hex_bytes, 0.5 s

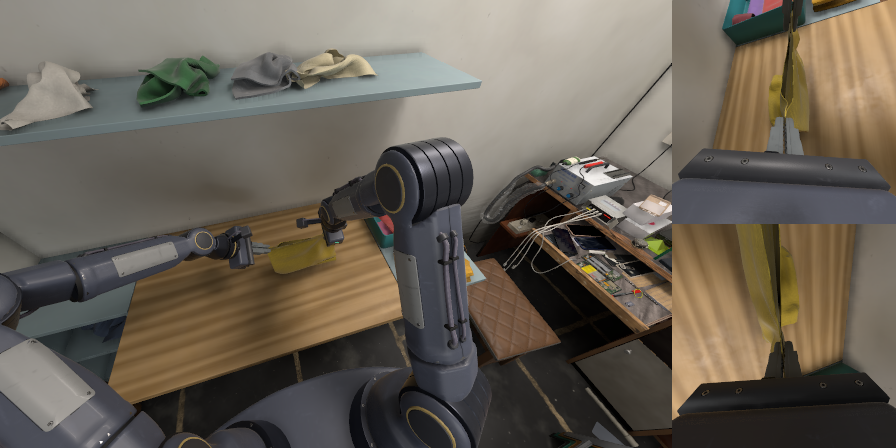R -31 615 521, -17 91 38, -27 -41 87, 3. L -219 614 462, 50 72 48, 26 40 -88, 2. Base. Camera 1570, 0 73 68, 100 0 0

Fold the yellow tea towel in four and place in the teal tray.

7F358790391C7D2817FFF75FA798D47237F3752FB2800800800
